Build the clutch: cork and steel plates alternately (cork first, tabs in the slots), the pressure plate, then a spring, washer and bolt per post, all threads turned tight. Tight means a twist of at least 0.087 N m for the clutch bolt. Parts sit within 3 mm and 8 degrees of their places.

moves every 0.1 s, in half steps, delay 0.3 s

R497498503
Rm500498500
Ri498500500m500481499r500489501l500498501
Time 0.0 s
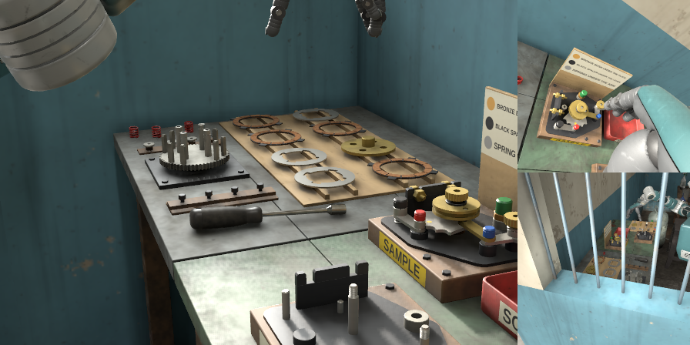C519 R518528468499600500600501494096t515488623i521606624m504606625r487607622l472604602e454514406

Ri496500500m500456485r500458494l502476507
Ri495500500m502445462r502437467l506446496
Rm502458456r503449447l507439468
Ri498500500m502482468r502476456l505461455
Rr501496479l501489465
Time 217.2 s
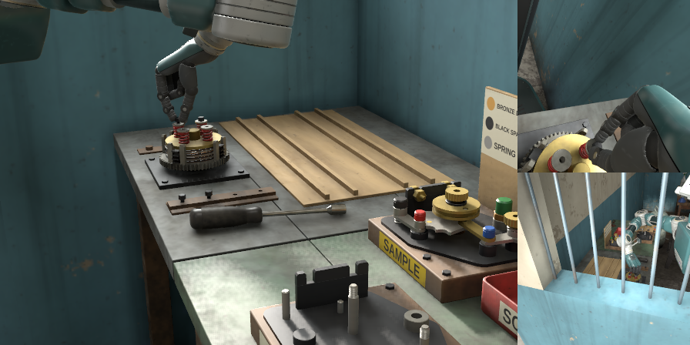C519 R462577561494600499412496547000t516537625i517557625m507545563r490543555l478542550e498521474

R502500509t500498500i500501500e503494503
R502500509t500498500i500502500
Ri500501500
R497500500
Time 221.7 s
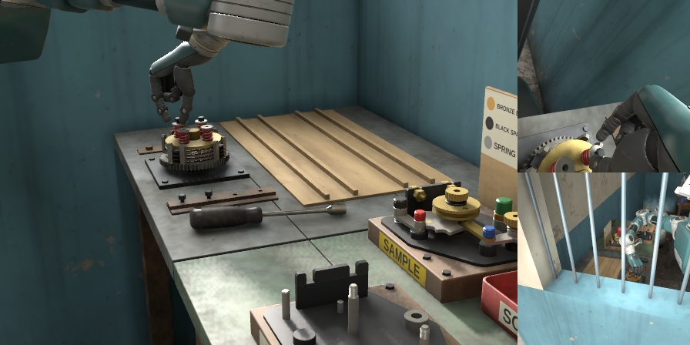C519 R461577558496600503412495547005t514532624i516560626m506544574r490541566l479539560e495520469

R495498537
R478498523i500494498
R467498500i500498499
R472498477
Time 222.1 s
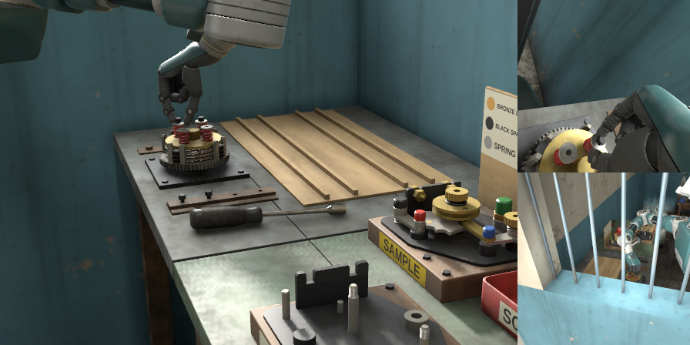C519 R464577561495600502412495547005t515534624i515563626m506544574r490541566l479539560e498521474

R489500470i500501501e488488468
R507502469t506503500
R522500486t506505499
R528500507t502502500
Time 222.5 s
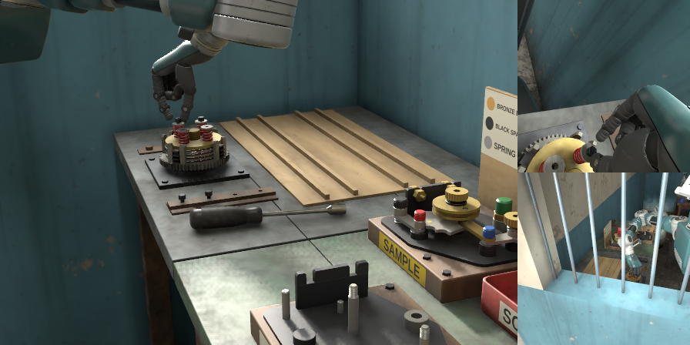C519 R460577561496600503412495547007t509530625i516559625m506544574r490541566l479539560e497520471

R519500524t500500499
R504500534t499499500i499498499
R498500534i499495498
R493500517i500495498
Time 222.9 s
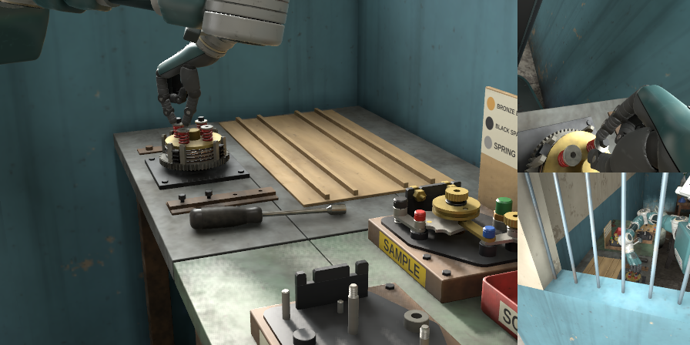C519 R464577558495600502412494546004t516534624i516563627m506544574r490541566l479539560e496520471

R494498503i500499500
Ri500501500
hold
hold
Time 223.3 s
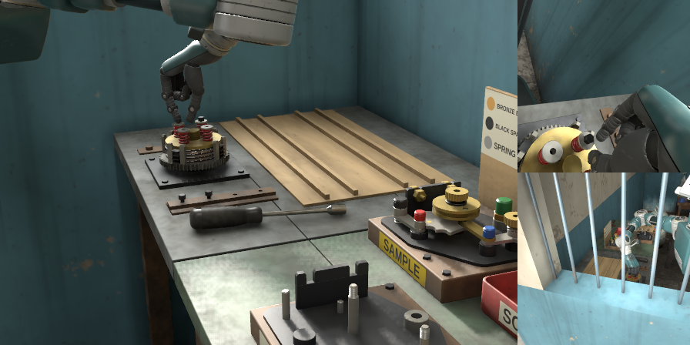C519 R464577564495600502412495547004t515533624i516559625m506544574r490541566l479539560e498520474

R482500500
R469498495
R473498482
R487500471
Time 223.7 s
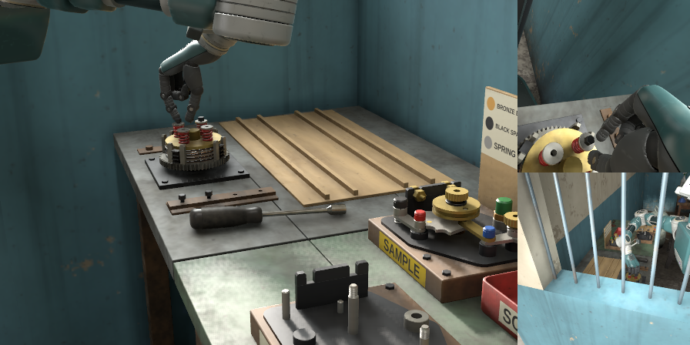C519 R464577563495600503412495547004t515533624i516560625m506544574r490541566l479539560e498520474

R506502471t505505499
R522502483t505506499
R528500504t501502500
R520500522
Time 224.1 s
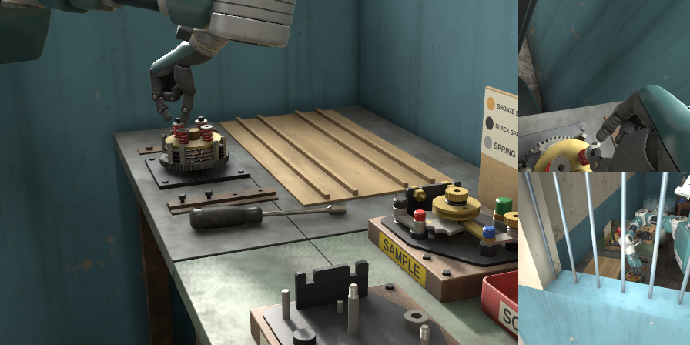C519 R460577559495600503412495547006t513530625i516560625m506544574r490541566l479539560e496520470

R505500533t499499500
R491498535
R472498514i500495499e506494513
R465498494i500498500
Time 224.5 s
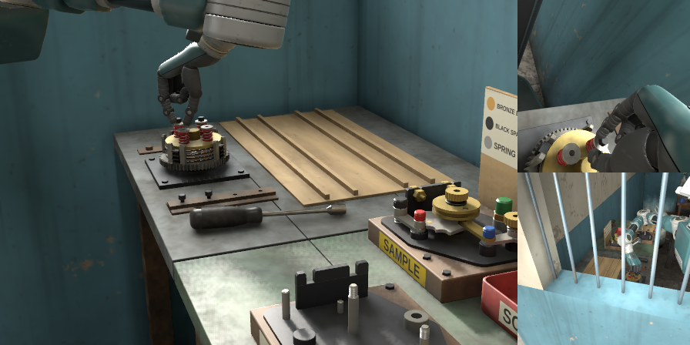C519 R464577560495600502412494546006t516534624i516565626m506544574r490541566l479539560e497521472

R479498476i500500501
R495500467
R511502474t506505500
R526502490
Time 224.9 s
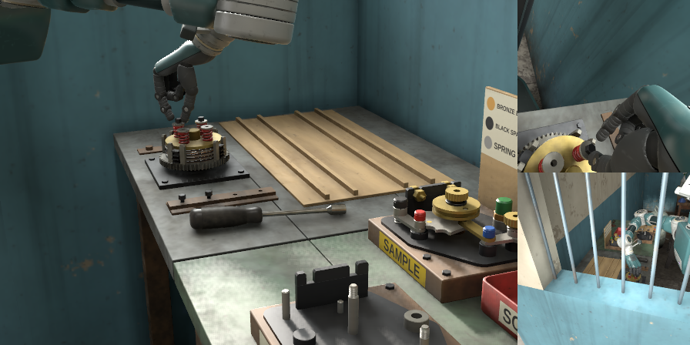C519 R460577562496600503412495547007t511530625i516560625m506544574r490541566l479539560e497520473

R526500514t501501500i500500499
R514500528
R498498534t499499500i499497499
R482498527i499494499
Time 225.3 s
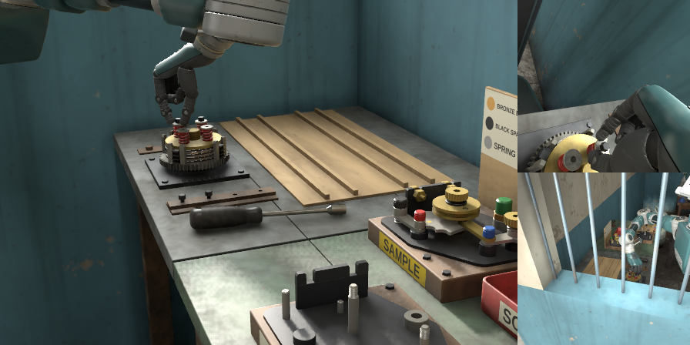C519 R464577558495600502412494547004t516534624i516562626m506544574r490541566l479539560e496520470

R468498507
R468498486i500499500
R486498472
R503502468t505504500i500501500
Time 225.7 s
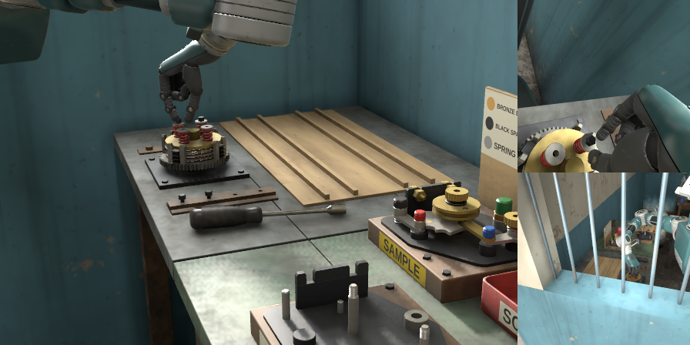C519 R462577563495600502412495547004t515533624i515560626m506544574r490541566l479539560e498520474

R518502478t507505499
R528502499
R520500520t500501500
R508500533t499499500e514496528
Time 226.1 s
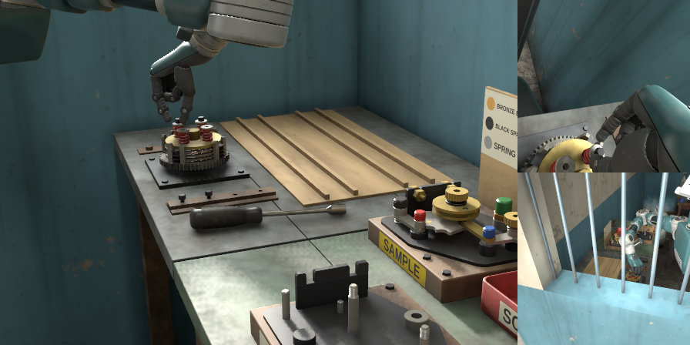C519 R461577558496600503412495547004t514532625i516560626m506544574r490541566l479539560e495520469

R494498535i499496499
R475498520i500494499
R466498495i500498499
R473498479
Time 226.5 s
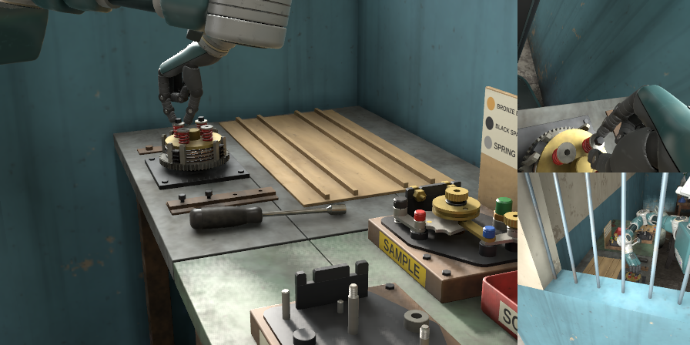C519 R464577562495600502412495547005t515534624i516563626m506544574r490541566l479539560e498520474

R492500470t502502500i500501500
R509502471t507504500
R523502487t506505500
R529500509t501502500
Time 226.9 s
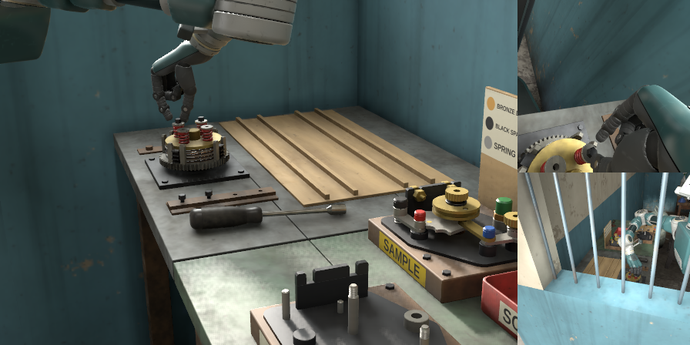C519 R460577561496600503412495547007t510529624i516559625m506544574r490541566l479539560e497520471

R517500525t499500500
R502500536
R487500530i499495499
R470500511
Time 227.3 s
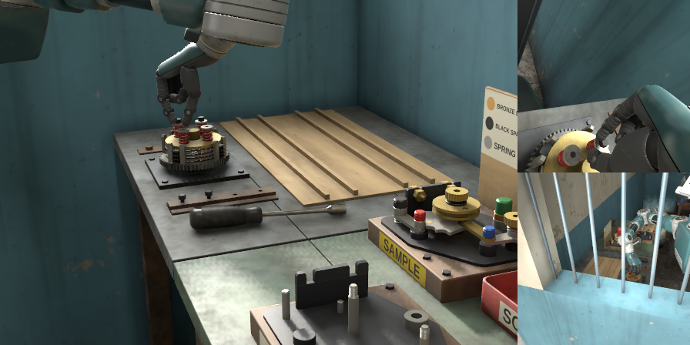C519 R464577558495600502412494546005t516534624i516563626m506544574r490541566l479539560e496520471

R468498488i500499500
R479498473
R499500469
R516502475t507505499
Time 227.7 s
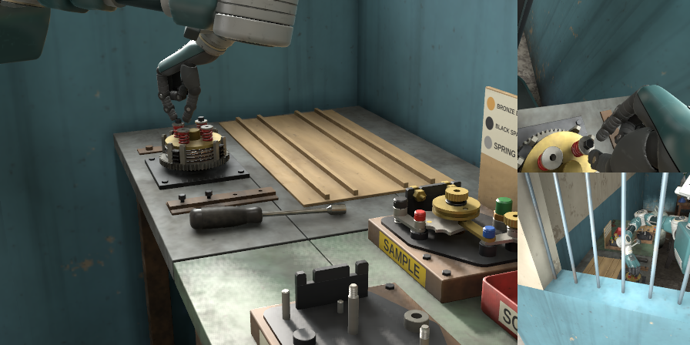C519 R461577563495600502412495547005t514532625i516560625m506544574r490541566l479539560e498520474

R527502497e498492491
R525502516t501501500
R510500529
R501498537t499499500
